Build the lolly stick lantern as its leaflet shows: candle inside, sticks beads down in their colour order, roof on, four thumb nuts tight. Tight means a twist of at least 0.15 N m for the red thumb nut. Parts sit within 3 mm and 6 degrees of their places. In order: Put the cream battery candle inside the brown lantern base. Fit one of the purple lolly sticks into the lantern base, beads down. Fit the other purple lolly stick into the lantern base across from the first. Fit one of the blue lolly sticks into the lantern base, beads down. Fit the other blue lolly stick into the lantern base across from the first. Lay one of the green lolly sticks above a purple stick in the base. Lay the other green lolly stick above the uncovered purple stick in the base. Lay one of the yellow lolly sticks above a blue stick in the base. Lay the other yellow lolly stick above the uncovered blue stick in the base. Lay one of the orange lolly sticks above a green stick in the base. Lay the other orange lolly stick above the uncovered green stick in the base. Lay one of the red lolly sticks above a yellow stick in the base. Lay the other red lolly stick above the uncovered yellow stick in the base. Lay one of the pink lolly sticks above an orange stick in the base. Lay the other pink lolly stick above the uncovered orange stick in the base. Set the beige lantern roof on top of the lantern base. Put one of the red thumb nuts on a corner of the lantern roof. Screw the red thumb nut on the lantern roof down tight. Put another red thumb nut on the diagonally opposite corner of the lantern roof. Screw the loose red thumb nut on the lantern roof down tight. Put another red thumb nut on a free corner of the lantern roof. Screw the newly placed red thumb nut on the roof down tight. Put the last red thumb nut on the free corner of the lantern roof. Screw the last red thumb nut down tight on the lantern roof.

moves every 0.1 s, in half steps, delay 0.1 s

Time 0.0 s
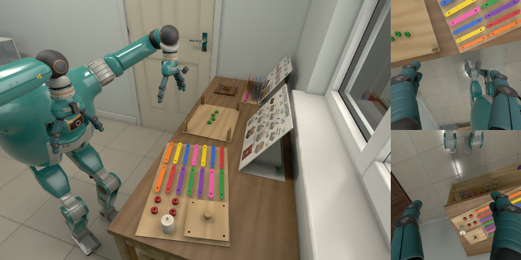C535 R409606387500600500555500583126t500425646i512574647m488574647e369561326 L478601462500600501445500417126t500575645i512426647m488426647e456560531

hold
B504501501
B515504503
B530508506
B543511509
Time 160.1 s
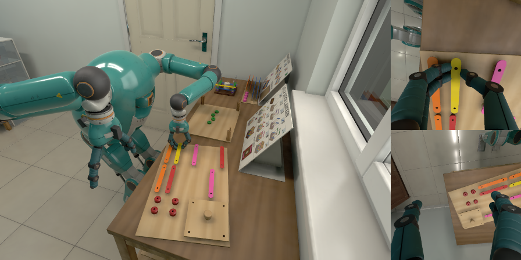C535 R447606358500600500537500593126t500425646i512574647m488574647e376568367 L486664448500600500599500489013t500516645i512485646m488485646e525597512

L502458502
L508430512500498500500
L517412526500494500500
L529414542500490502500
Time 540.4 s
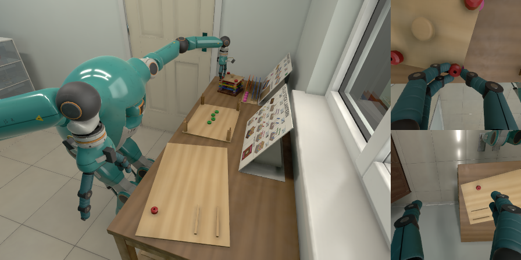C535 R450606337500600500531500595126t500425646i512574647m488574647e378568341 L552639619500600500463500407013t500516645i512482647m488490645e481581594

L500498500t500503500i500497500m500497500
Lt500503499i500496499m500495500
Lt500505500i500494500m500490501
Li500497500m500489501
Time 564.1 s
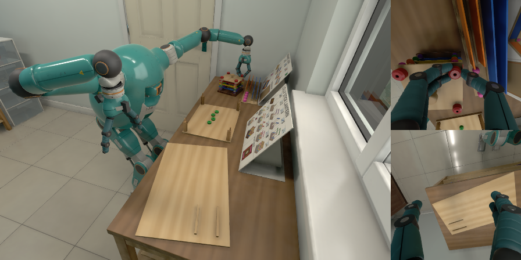C535 R444606390500600500544500590126t500425646i512574647m488574647e374569404 L591638628500600500579500439014t500517645i512486646m488484645e517573633

L496502497500612500500
L496502497500610500500
L496502497500610500500
L496502499500612498500
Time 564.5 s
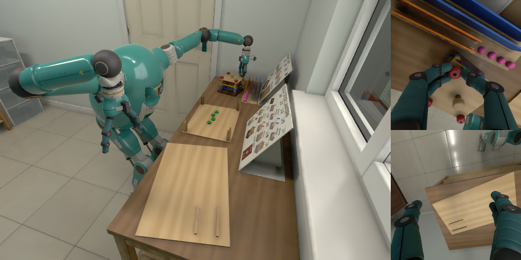C535 R444606390500600500544500590126t500425646i512574647m488574647e374569404 L591638627500600500497500400015t500516645i512485646m488484646e517573633

L498502500500612498500
L498502500500610500500e500496498
L498502500500610500500
L498502502500610500500
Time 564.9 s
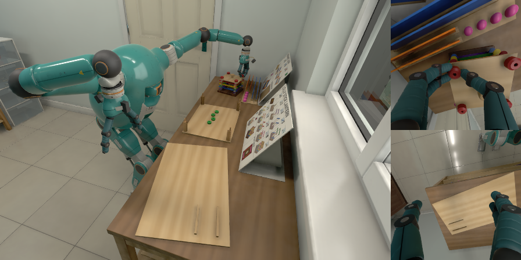C535 R444606390500600500544500590126t500425646i512574647m488574647e374569404 L591638627500600500423500436015t500516645i512485646m488484646e516573634

L498502502500604500500t500495498i500503499m500504499
L498502500500564500500t500498500i500501500m500501500
L500502500500522500500t500501500i500499500m500499500
L500502500t500502500i500498500m500498500
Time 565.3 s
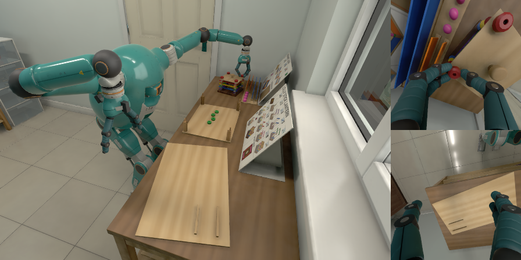C535 R444606390500600500544500590126t500425646i512574647m488574647e374569404 L590638628500600500400500491015t500516645i512485646m488483646e516573634

Lt500504500i500496500m500497500
Lt500504500i500496500m500497500
L500500500500500500500t500503500m500497500
hold
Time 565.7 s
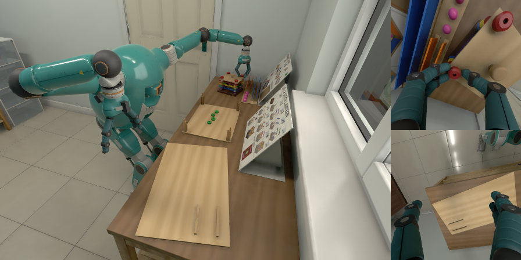C535 R444606390500600500544500590126t500425646i512574647m488574647e374569404 L590639627500600500400500491022t500520645i512482646m488480646e516573634

Lt500501500i500498500m500499500
Lt500501500
Lt500502500
Li500499500
hold
L500500500500492500500
L500500500500450500500
L502500500500406500500
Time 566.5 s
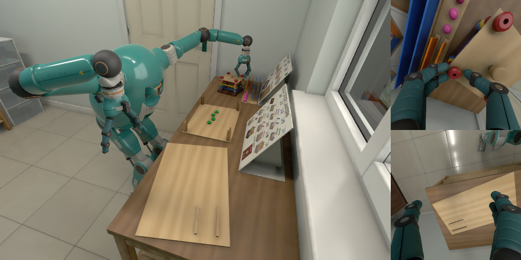C535 R444606390500600500544500590126t500425646i512574647m488574647e374569404 L590639627500600500401500488027t500523645i512478646m488479646e516573634

L502500500500388502500
L502500500500384502500e503494494
L502500500500382500500
L502498498500382500500
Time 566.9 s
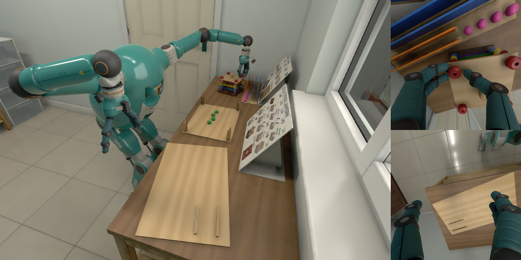C535 R444606390500600500544500590126t500425646i512574647m488574647e374569404 L591639628499600500438500421028t500523645i512478646m488479646e517573634

L502500500500382500500
L502500500500382500500
L502500500500382500500
L502498502500382502500
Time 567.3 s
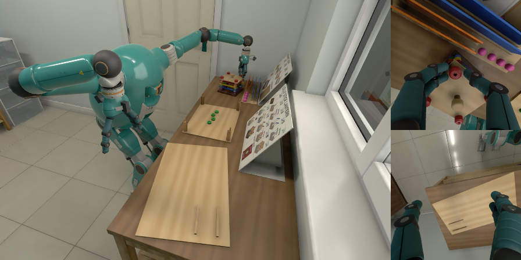C535 R444606390500600500544500590126t500425646i512574647m488574647e374569404 L591638628500600500523500403028t500523645i512478646m488479646e517573633

L502500502498382502500e503494494
L500500500500382500500
L500498500500382500500
L499500504500382500500
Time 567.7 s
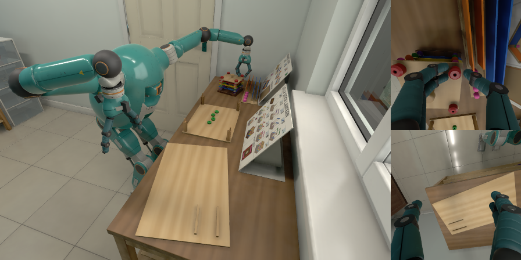C535 R444606390500600500544500590126t500425646i512574647m488574647e374569404 L591638628500600500590500457028t500523645i512478646m488479646e517572633

L499500504500382500500
L498500502500382502500
L498500500498382502500
L500500500500382500500e498494498
